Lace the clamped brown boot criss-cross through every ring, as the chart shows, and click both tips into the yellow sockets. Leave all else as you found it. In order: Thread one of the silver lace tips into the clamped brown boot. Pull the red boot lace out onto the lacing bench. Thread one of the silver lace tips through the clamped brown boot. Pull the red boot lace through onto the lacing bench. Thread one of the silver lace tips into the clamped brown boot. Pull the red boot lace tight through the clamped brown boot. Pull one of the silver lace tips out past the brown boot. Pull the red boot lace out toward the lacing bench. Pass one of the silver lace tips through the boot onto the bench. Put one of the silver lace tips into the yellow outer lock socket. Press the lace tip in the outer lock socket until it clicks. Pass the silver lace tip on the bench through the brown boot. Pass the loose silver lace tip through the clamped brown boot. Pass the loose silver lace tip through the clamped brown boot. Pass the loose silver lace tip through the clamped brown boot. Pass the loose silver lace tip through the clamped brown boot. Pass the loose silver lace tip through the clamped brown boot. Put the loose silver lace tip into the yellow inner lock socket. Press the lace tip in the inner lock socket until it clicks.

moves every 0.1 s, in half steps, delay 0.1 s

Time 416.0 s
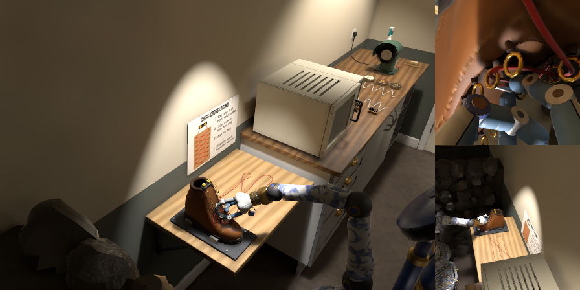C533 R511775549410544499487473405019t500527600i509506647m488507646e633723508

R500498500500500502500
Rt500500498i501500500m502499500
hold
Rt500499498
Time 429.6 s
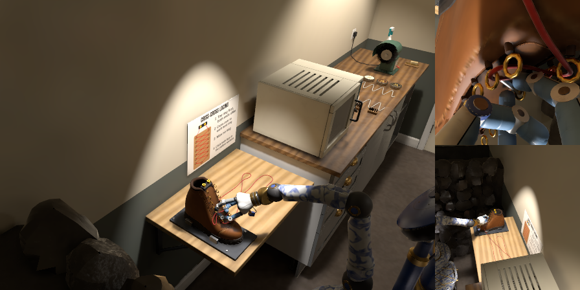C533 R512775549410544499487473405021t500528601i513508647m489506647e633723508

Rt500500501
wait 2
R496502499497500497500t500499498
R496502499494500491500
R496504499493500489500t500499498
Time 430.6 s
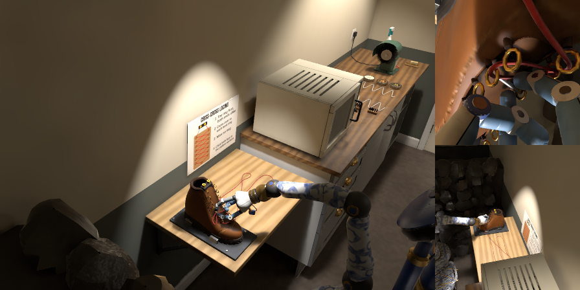C533 R512775549413550497485469406021t500527599i514508647m490507647e632723509

Rt500501502i507503503
Rt500501502i506503502m499497499
Rt500501502i505503502m499496499
R497504497
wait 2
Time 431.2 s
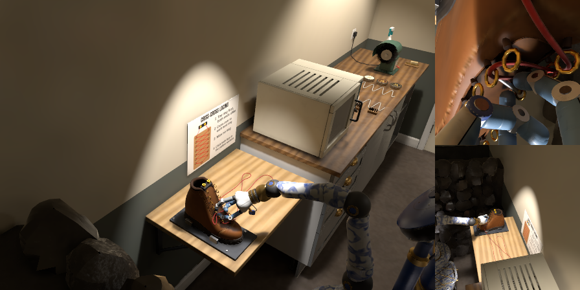C533 R512775549413550497485469406022t500529602i514507646m489505646e632723509

Rt500499498i498501500m501501501
hold
Rt500499499i497502501m504500501
Ri499501500m506499500
Rt500500501i500501501m506497500
Rt500500501i501501500m505496498
Rm504495497
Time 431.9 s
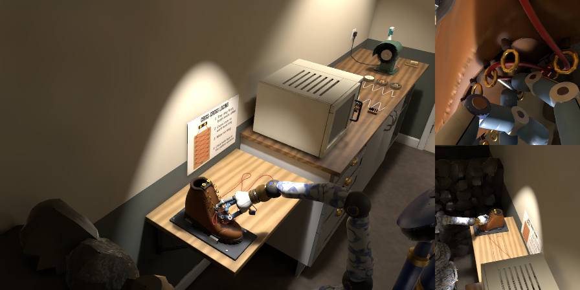C533 R512775549413550497485469406018t500528600i512507646m492506648e632723509

Rt500500498m501495497
R498504500m498496498
Rm496496499
Rm496496499
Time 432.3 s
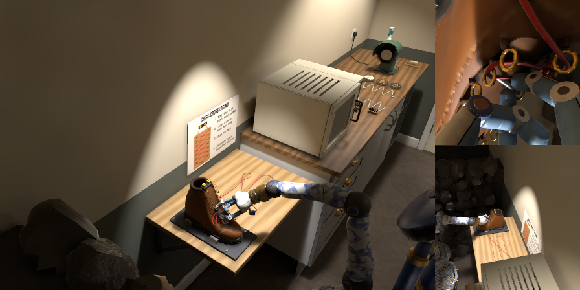C533 R511775548413550497485469406018t500528600i512506646m492505647e632723509

Rm496497499
Rm497497500
Rt500500501m498498501
Rt500500502m500499502
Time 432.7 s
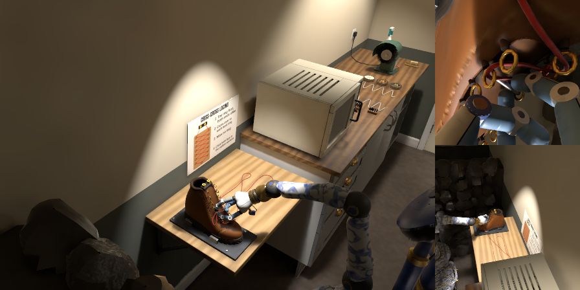C533 R512775548413550497485469406019t500528599i512507646m490504646e632723509

Rm503499501
R498502500501500504500m505499500
R498504500503500505500t500500498m505500500
R498504500506500507500t500499497m503501500
R498504500506500507500m502502500
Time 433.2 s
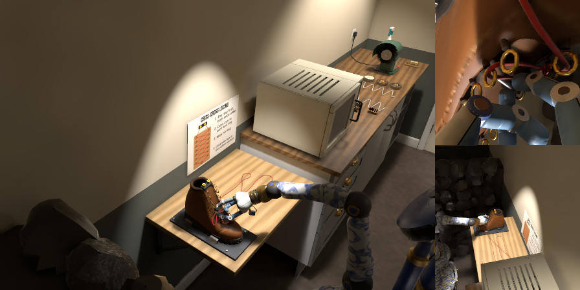C533 R512775549412548498486470406018t500528601i512507646m493504647e633723508

Rm500502500
Rm498503499
Rt500501501m496503499
Rt500501502m496502500
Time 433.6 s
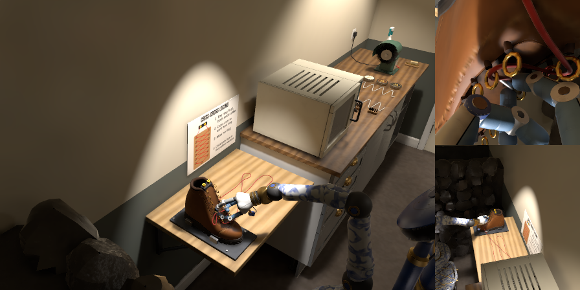C533 R512775549411545499487472405018t500527598i512507646m493505647e633723508

Ri502501501m496501500
Rt500501502i504501502m500499500
Ri501500502m500499500
Rt500499499i497497501m504497501
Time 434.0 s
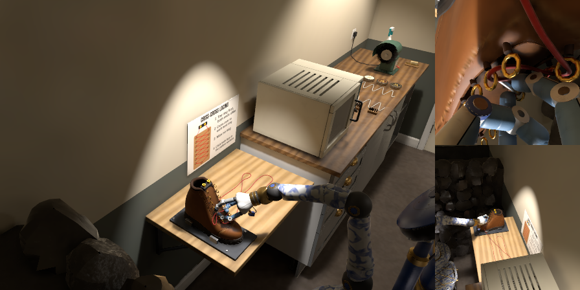C533 R512775549411545499487472405021t500528600i512507646m489507646e633723508

Rt500499498i495497500m504498500
Ri495497500
Ri496498500m505498499
Rm507497498
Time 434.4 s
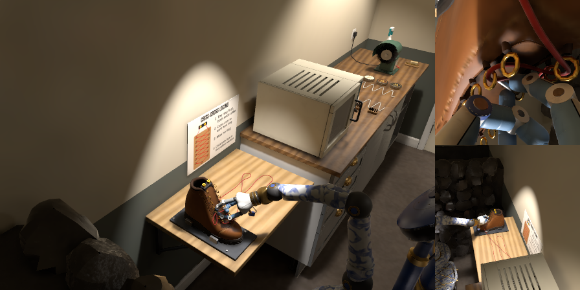C533 R512775548411545499487472405017t500527599i510505647m490505647e633723508

Ri497500499m508497498
Rt500500501i498501498m509497496
Rt500501502i501504499m510497495
Ri503506499m511497494
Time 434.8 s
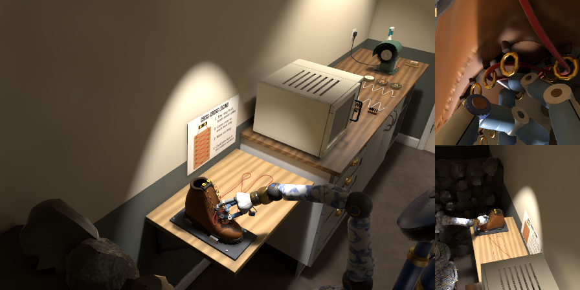C533 R512775548411545499487472405016t500527599i510505647m492504648e633723508

Ri502506499
hold
Rt500499498i497498501m499499500
Ri495496500m498499500
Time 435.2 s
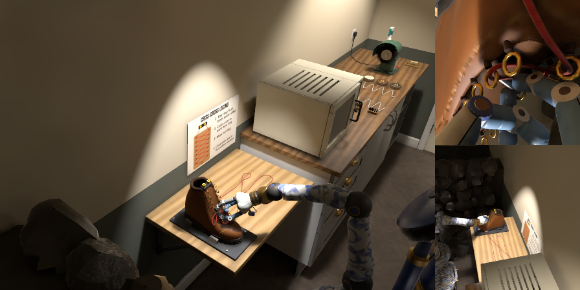C533 R511775549411545499487472405017t500528601i512508645m494505646e633723508

Ri496495500m497498500
R498502500i496495500
Rm501499499
Rt500500501i497497500m503499499
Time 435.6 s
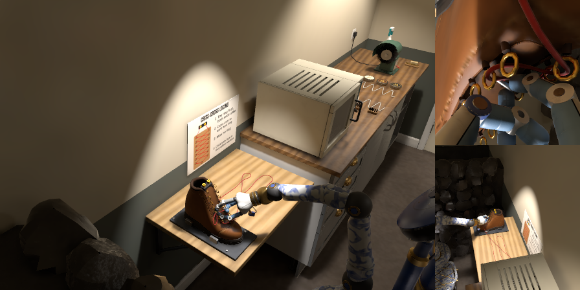C533 R512775548411545499487472405016t500527599i509505646m491503647e633723508

Rt500501502i499500500m505500500
Ri500502499m508501499
hold
R496500501t500499499i501502499m502501499
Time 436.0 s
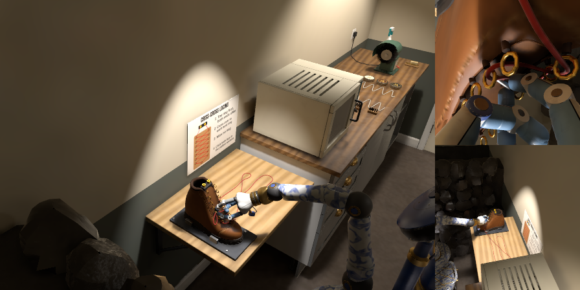C533 R512775548411545499487472405016t500528601i510505647m492504648e633723508

Rt500499498i501502499m502501498
Rm500502498
Ri499501499m501502498
Ri498501500
